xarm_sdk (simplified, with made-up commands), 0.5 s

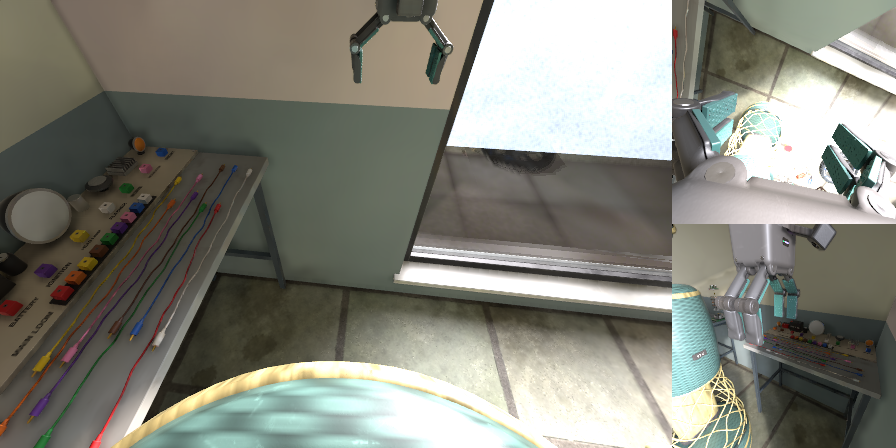R 632 -79 388, 0 0 -100, 0 -100 0, 112. Base. Camera 131 2 566, 68 2 -74, 3 -100 0
arm.set_servo_cartesian([632.2, -79.5, 388.1, 180.0, 0.1, 0.0])
arm.set_gripper_position(849)
base.move(0.0, 0.0, 0.0)

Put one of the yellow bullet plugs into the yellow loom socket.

arm.set_servo_cartesian([631.1, -79.7, 388.3, 180.0, 0.0, 0.0])
base.move(44.7, 6.3, 16.6)
